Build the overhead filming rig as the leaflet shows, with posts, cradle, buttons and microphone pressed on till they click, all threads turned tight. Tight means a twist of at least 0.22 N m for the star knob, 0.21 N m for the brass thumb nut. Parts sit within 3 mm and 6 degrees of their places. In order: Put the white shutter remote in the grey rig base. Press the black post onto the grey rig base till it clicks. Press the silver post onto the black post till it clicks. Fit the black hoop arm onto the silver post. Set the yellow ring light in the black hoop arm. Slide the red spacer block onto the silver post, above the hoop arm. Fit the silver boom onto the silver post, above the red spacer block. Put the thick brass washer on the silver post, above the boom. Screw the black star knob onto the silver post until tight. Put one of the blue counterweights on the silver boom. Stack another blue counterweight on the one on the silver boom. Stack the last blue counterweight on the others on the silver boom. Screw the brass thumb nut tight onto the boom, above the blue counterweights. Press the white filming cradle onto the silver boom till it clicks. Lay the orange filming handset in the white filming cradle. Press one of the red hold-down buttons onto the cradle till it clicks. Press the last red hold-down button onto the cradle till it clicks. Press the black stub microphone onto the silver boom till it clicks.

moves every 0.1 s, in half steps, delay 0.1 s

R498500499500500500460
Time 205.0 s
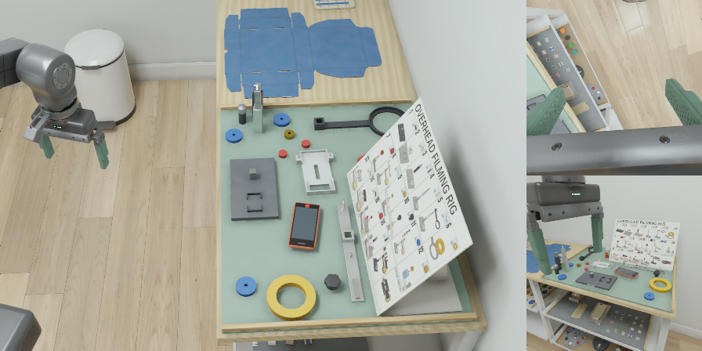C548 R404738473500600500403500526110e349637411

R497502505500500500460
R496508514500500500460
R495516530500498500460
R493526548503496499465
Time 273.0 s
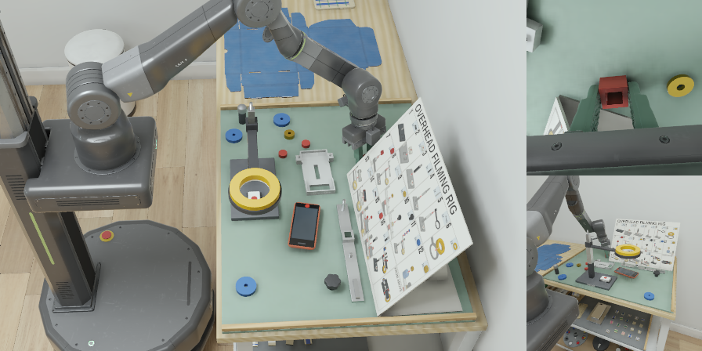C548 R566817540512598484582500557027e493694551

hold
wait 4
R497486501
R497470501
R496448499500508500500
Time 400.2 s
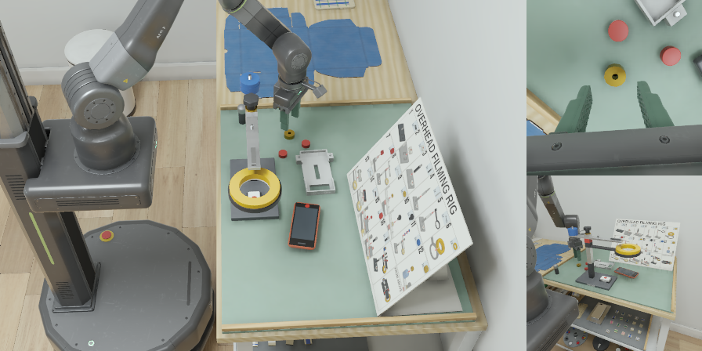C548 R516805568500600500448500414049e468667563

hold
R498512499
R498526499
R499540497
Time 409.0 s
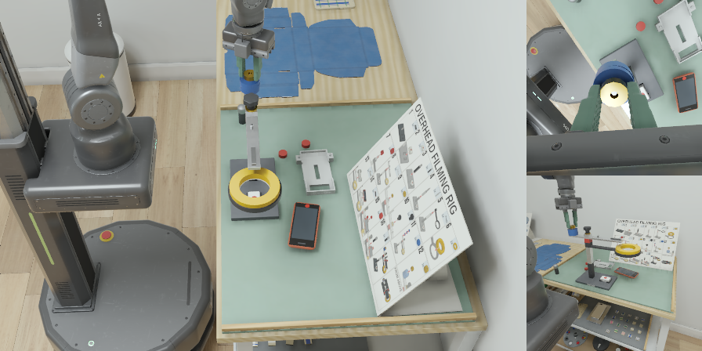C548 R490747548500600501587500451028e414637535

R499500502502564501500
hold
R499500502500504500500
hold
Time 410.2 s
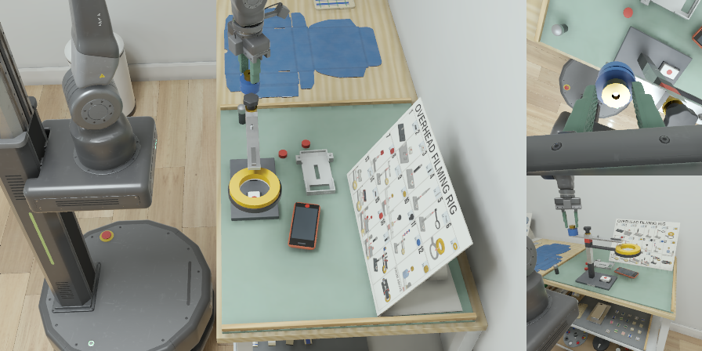C548 R490747548500600501553501416038e414637535

R498500499500454500500
R498500499500412500500
R500500500500394500500
R500500500501390498500
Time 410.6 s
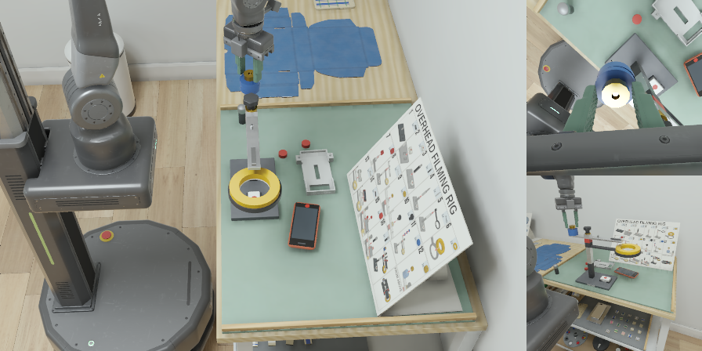C548 R490747548500600500585500447038e414637535

R498498499501388498500
R498498499500390500500
R498500499500390500500
R500500500500390500500
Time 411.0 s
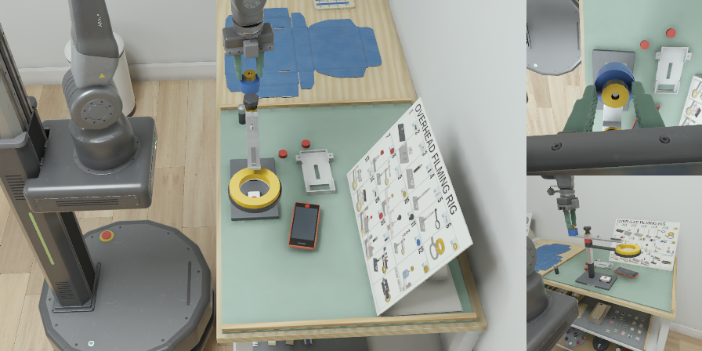C548 R490747548500600501596500528038e414637535

R500498500500390500500
R500500500500390500500
R498500499500390500500
R498500499500388500500
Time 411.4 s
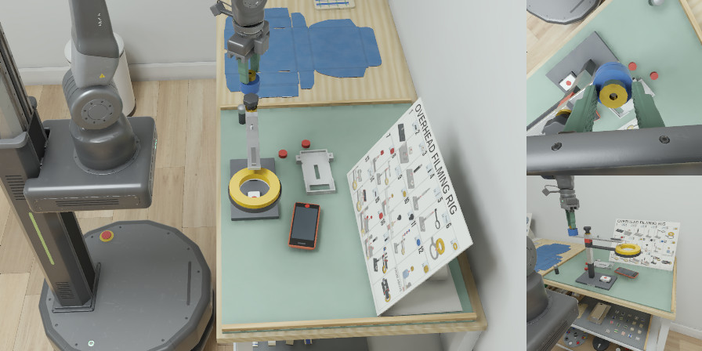C548 R490747548500600501543499590038e414637535

R498500499500388500500
R498500499500390500500
R500498500500390500500
R500498500501390498500
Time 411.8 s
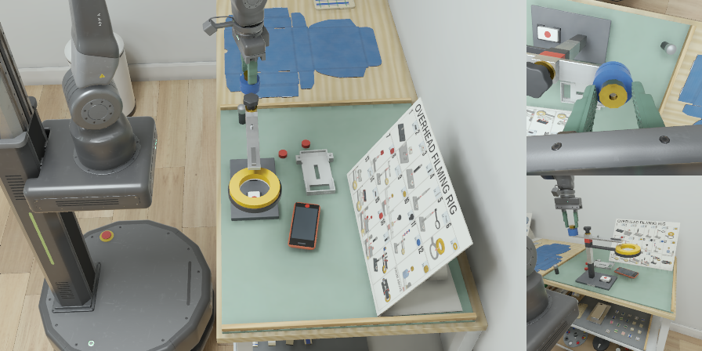C548 R490747548500600500461499592038e414637535

R498500499501390498500
R498500499500390500500
R500500500500390500500
R500500500500390500500
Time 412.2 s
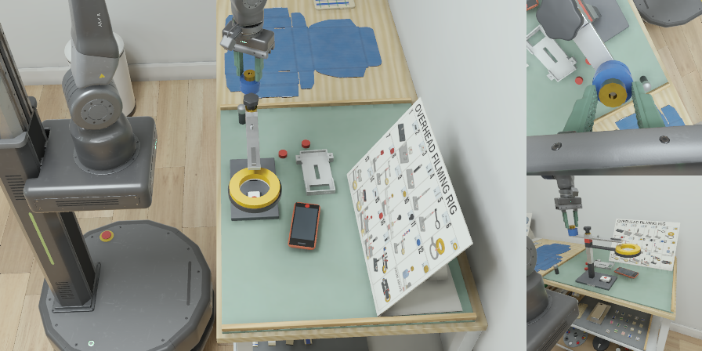C548 R490747548500600501405500532038e414637535

R498498499500390500500
R498498499501390498500
R498500499501390498500
R498500499500388500500
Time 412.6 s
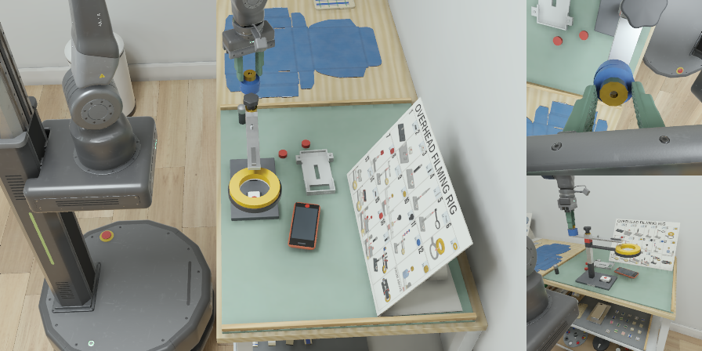C548 R490747548500600501413500451038e414637535

R500500500500388500500
R500500500501390498500
R500498500501390498500
R498498499500398500462
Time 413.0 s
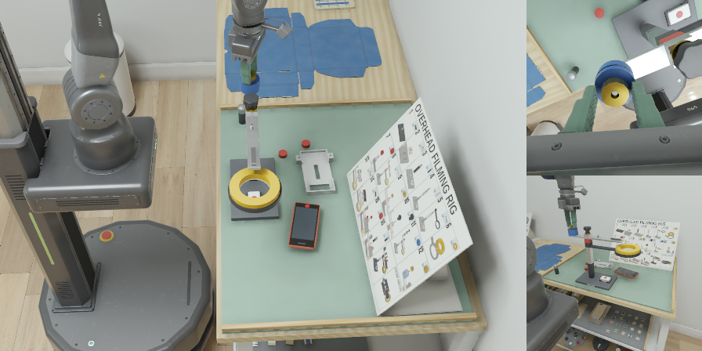C548 R490747548500600501479501402038e414637535

R498500499500436500500
hold
hold
hold
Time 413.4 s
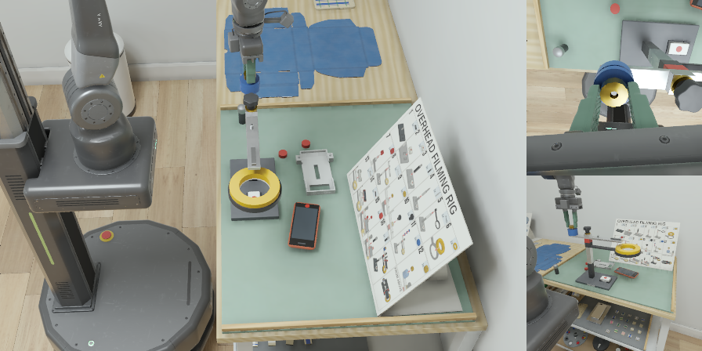C548 R490747548500600501518501402029e414637535

hold
R499498502500508500500
R499498502500546500500
R499498502500588500500
R499498502500608500500
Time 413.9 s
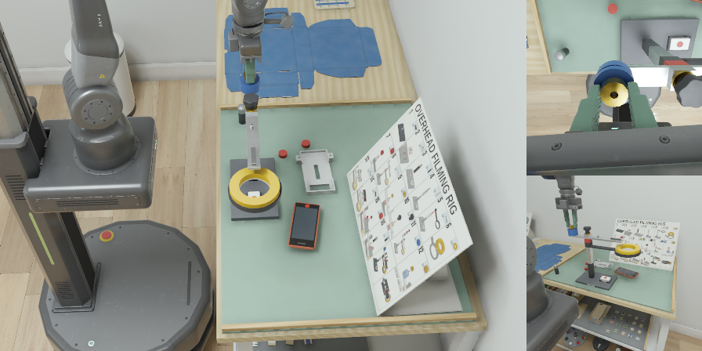C548 R490747548500600501503501400029e414637535

R500498500500612500500
R500498500500610500500
R498498499499610502500
R497500501499610502500
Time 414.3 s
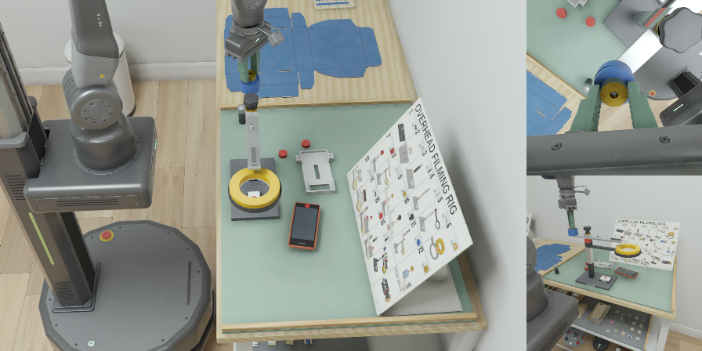C548 R490747548500600501429501430029e414637535

R497500501499610502500
R498498499499610502500
R498498499501610503500
R497500501501610503500
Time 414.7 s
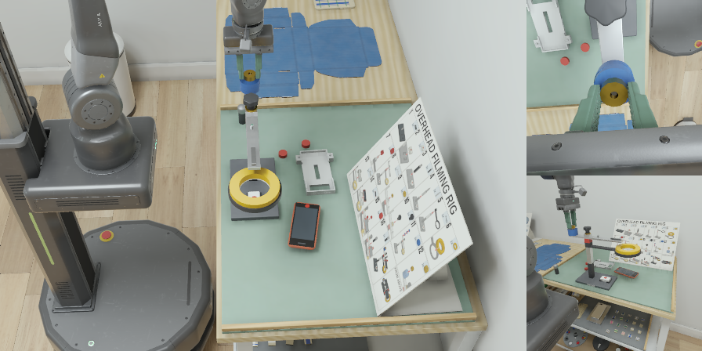C548 R490747548501600501400501506029e414637535

R497500501501612503500
R497500501501612503500
R497500501501610503500
R497500501502610501500
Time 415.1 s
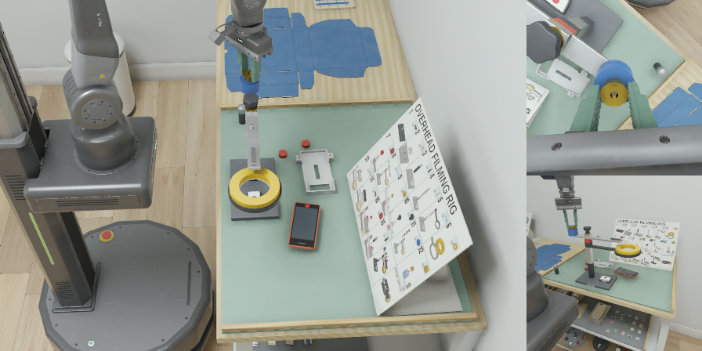C548 R490747548501600500439500579029e414637535

R497500501502610501500
R497498501502610501500
R497498501502610501500
R496498502502610501500
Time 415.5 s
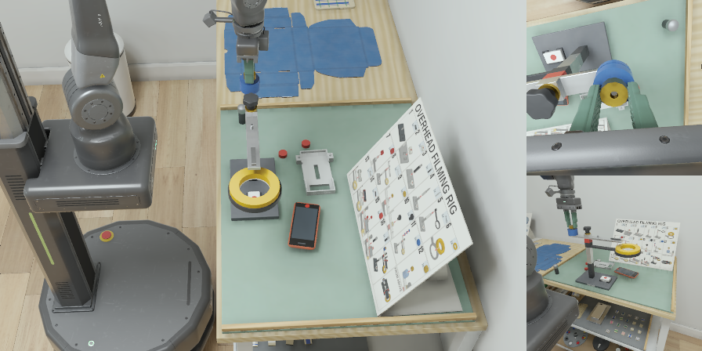C548 R490747548500600500517500598029e414637535

R496500502502612501500
R496498502503612499500
R496498502503610499500
R498500503502610501500
